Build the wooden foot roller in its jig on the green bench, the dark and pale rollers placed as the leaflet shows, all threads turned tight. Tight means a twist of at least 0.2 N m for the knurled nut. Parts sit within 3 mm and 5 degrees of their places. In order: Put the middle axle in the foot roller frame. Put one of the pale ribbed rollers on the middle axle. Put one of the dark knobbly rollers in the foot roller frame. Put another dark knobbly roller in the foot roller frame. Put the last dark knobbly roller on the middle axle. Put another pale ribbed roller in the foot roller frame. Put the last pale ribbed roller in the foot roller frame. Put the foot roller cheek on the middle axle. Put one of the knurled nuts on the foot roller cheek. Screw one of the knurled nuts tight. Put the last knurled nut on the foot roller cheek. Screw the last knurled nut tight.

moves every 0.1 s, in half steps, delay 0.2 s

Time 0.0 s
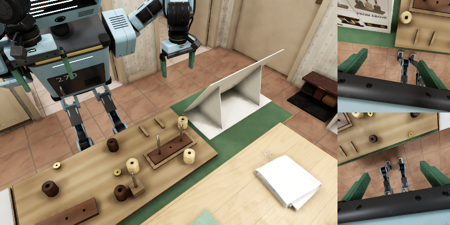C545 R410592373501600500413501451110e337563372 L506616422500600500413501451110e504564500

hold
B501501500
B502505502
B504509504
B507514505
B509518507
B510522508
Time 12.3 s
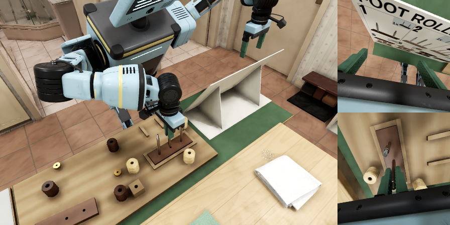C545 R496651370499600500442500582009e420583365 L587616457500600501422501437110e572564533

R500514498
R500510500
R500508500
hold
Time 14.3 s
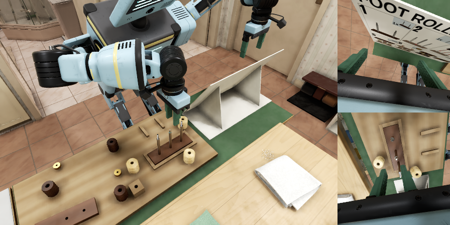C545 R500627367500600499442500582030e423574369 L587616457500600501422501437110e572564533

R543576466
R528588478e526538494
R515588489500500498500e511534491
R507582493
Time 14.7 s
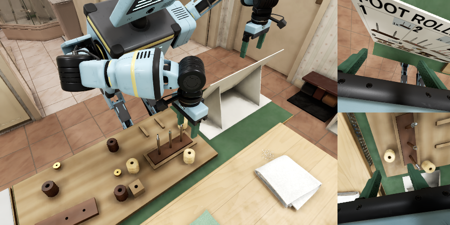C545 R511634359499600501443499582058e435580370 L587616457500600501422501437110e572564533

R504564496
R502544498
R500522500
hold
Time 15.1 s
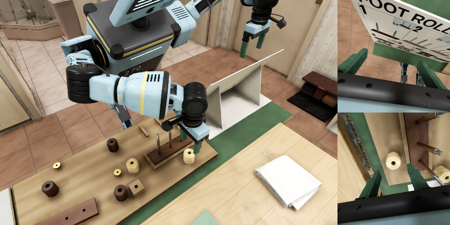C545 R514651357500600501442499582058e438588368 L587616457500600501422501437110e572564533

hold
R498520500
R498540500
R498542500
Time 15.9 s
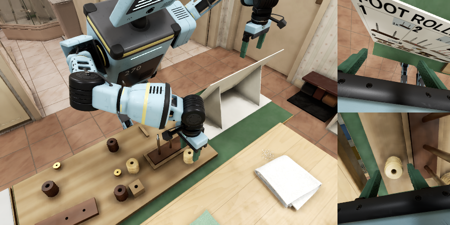C545 R513662357500600501442499582058e438593367 L587616457500600501422501437110e572564533

hold
R500498500500500500460
R500498500500500500460
R502500500500500500460
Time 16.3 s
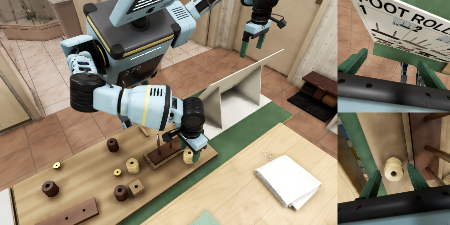C545 R513663357500600501442499582058e438594366 L587616457500600501422501437110e572564533

R500500500500500500460
hold
R500500500
hold
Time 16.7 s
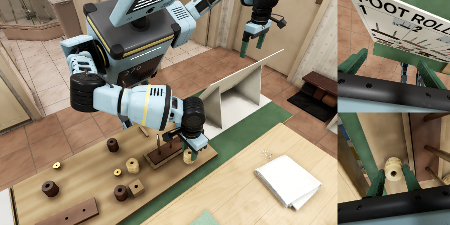C545 R513663358500600501442499582040e438594367 L587616457500600501422501437110e572564533

hold
R500478502
R496452502
R488428503e482460505
R480414506e476454506
R469410511e464452505
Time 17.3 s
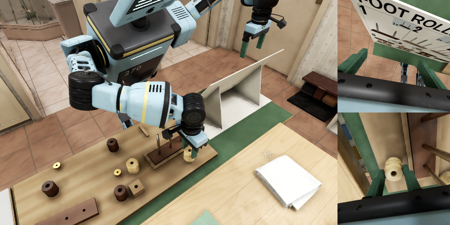C545 R513658358500600501442500582040e437591367 L587616457500600501422501437110e572564533

R457416514500500500500e456456502
R451424516e448458502
R453434516
R463450511
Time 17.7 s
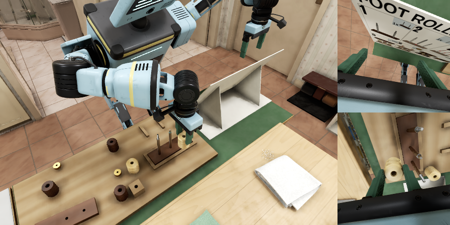C545 R507639360501600500442500582040e429581368 L587616457500600501422501437110e572564533

R475466508
R488484505
R496496500
hold
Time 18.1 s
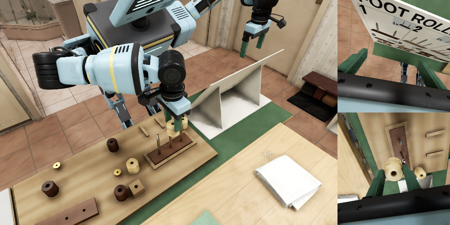C545 R499628362501600500442500582040e421575368 L587616457500600501422501437110e572564533

hold
R496514520
R491526539
R491522535
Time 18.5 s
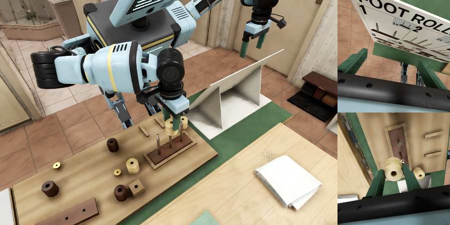C545 R498627363500600501443500582040e421575368 L587616457500600501422501437110e572564533

R494516521
R497520508500500500500
R500526502
R500534500
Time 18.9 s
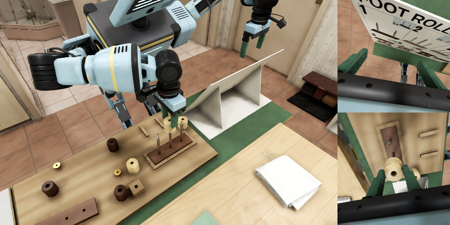C545 R496632369500600500442500582040e419576368 L587616457500600501422501437110e572564533

R500544500
R500560500e503520492
R500574500e507524491
R502578500
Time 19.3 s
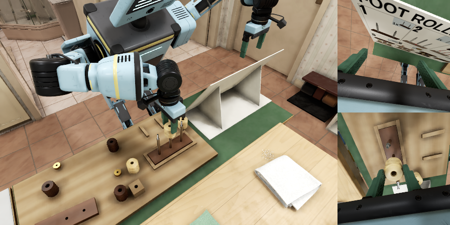C545 R496641370500600500442500582040e419579366 L587616457500600501422501437110e572564533

R500574500
R500552500
R500528500
R500510500
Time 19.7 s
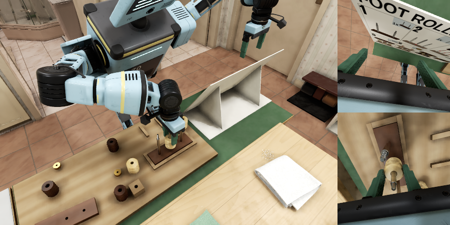C545 R496657370500600500442500582040e420585364 L587616457500600501422501437110e572564533

R500502500
hold
hold
R500502500500500500518
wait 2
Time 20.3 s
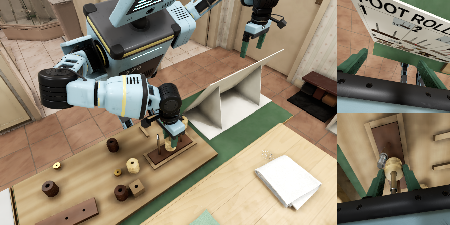C545 R496659370500600500442500582040e421587363 L587616457500600501422501437110e572564533

hold
R500486500
R500464500
R496438500
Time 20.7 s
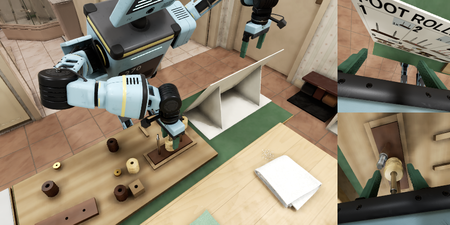C545 R496660370500600500442500582058e421587363 L587616457500600501422501437110e572564533

R490418501e481460512
R474412500e467456513
R450422502e446470506
R428442502e427498496
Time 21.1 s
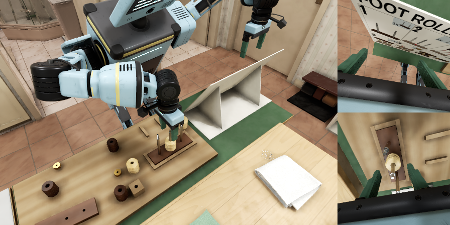C545 R495645370501600500442500582058e418582365 L587616457500600501422501437110e572564533

R412466501e415524489
R402488502e409540490
R402504502
R402514504
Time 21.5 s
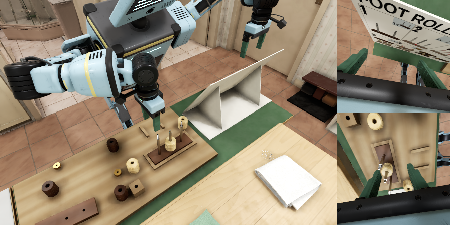C545 R478634370501600500442500582058e403580365 L587616457500600501422501437110e572564533

R402518504
R404526504
R408536502e411558519
R422550503500502502500e422554523
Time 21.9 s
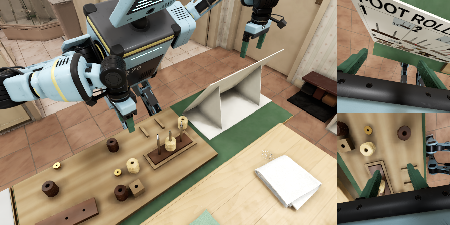C545 R456636371501600500442501582058e382589366 L587616457500600500422501437110e572564533

R440564501
R464560501
R482550502
R494534501
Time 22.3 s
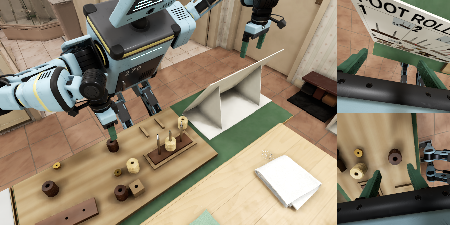C545 R441648372500600500443500582058e365600371 L587616457500600500422501437110e572564533

hold
hold
hold
R500518500
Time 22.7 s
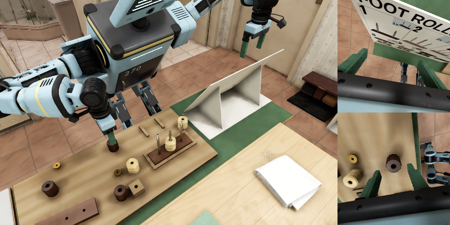C545 R439654372500600500443500582058e362603372 L587616457500600500422501437110e572564533

R502538500
R502542500
R500532500
R500518500
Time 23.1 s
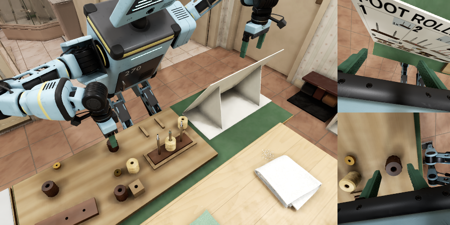C545 R440659372500600500443500582058e362604372 L587616457500600501422501437110e572564533

R500508500
hold
hold
R500500500500500500460
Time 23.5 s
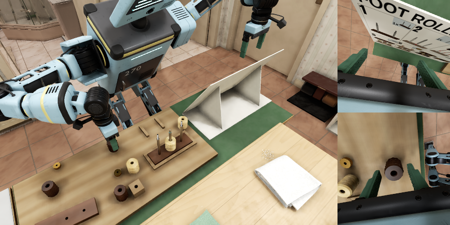C545 R440663372500600500443500582058e362606372 L587616457500600501422501437110e572564533

R500500500500500500460
R500500500500500500460
R500500500500500500460
R500500500500500500490
R500500500500500500490
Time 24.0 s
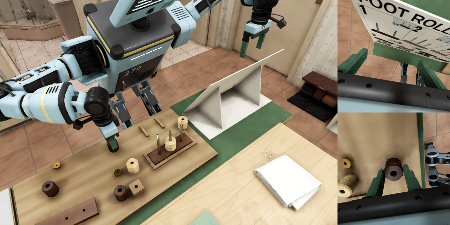C545 R440663372500600500443500582040e362606372 L587616457500600501422501437110e572564533

R500500500500500500490
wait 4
R504476500
R512452497
R538436493e537462483
R563432487
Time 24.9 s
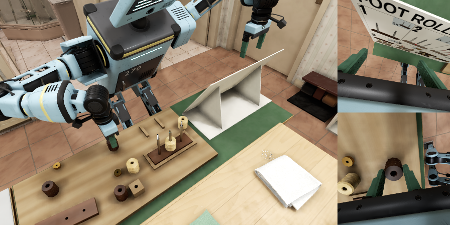C545 R440659372500600500443500582040e363605372 L587616457500600501422501437110e572564533

R579432483
R585436483
R585438485
R583440485
